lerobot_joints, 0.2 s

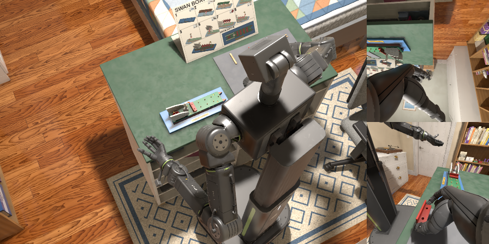R joints 20 57 -60 85 112 -64 -64, 282 -239 71, -55 15 -82, 26 97 0, 31, tips 13 8 105, 13 65 105, 6 37 53, -8 34 48, -18 35 44. L joints -52 21 12 126 -101 -3 -15, 339 347 236, 88 38 28, -46 52 72, 81, tips 13 10 103, 18 -89 104, 3 -90 105, -11 -90 102, -24 -88 86. Torso joints 915. Base. Camera -344 622 1866, 36 -26 -90, -63 -78 -3
{"right_j1.pos": 19.9, "right_j2.pos": 56.6, "right_j3.pos": -60.4, "right_j4.pos": 84.9, "right_j5.pos": 112.2, "right_j6.pos": -63.7, "right_j7.pos": -64.4, "right_grip.pos": 38, "right_thumb_x.pos": 12.9, "right_thumb_y.pos": 7.9, "right_thumb_z.pos": 104.6, "right_index_x.pos": 12.6, "right_index_y.pos": 65.5, "right_index_z.pos": 105.2, "right_middle_x.pos": 5.6, "right_middle_y.pos": 37.3, "right_middle_z.pos": 52.9, "right_ring_x.pos": -8.2, "right_ring_y.pos": 34.2, "right_ring_z.pos": 48.1, "right_little_x.pos": -18.4, "right_little_y.pos": 34.8, "right_little_z.pos": 43.6, "left_j1.pos": -51.8, "left_j2.pos": 21.1, "left_j3.pos": 11.8, "left_j4.pos": 126.2, "left_j5.pos": -100.9, "left_j6.pos": -3.4, "left_j7.pos": -14.9, "left_grip.pos": 100, "left_thumb_x.pos": 12.7, "left_thumb_y.pos": 10.4, "left_thumb_z.pos": 103.3, "left_index_x.pos": 17.7, "left_index_y.pos": -89.1, "left_index_z.pos": 104.2, "left_middle_x.pos": 3.3, "left_middle_y.pos": -89.6, "left_middle_z.pos": 105.2, "left_ring_x.pos": -10.5, "left_ring_y.pos": -90.1, "left_ring_z.pos": 102.1, "left_little_x.pos": -23.6, "left_little_y.pos": -87.9, "left_little_z.pos": 85.7, "t1.pos": 914.6, "forward.pos": 0.0, "left.pos": 0.0, "turn_left.pos": 0.0}

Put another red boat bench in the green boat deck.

{"right_j1.pos": 18.5, "right_j2.pos": 60.4, "right_j3.pos": -58.3, "right_j4.pos": 94.3, "right_j5.pos": 112.9, "right_j6.pos": -54.8, "right_j7.pos": -52.3, "right_grip.pos": 19, "right_thumb_x.pos": 13.8, "right_thumb_y.pos": 21.6, "right_thumb_z.pos": 103.6, "right_index_x.pos": 13.6, "right_index_y.pos": 53.9, "right_index_z.pos": 103.4, "right_middle_x.pos": 5.7, "right_middle_y.pos": 37.4, "right_middle_z.pos": 52.9, "right_ring_x.pos": -8.2, "right_ring_y.pos": 35.2, "right_ring_z.pos": 47.1, "right_little_x.pos": -18.4, "right_little_y.pos": 34.8, "right_little_z.pos": 42.6, "left_j1.pos": -51.7, "left_j2.pos": 21.0, "left_j3.pos": 11.9, "left_j4.pos": 126.2, "left_j5.pos": -100.9, "left_j6.pos": -3.2, "left_j7.pos": -14.9, "left_grip.pos": 100, "left_thumb_x.pos": 12.6, "left_thumb_y.pos": 10.3, "left_thumb_z.pos": 103.3, "left_index_x.pos": 17.8, "left_index_y.pos": -89.0, "left_index_z.pos": 104.3, "left_middle_x.pos": 3.3, "left_middle_y.pos": -89.5, "left_middle_z.pos": 105.3, "left_ring_x.pos": -10.6, "left_ring_y.pos": -90.1, "left_ring_z.pos": 102.1, "left_little_x.pos": -23.6, "left_little_y.pos": -87.9, "left_little_z.pos": 85.7, "t1.pos": 914.5, "forward.pos": 0.0, "left.pos": 0.1, "turn_left.pos": 0.0}
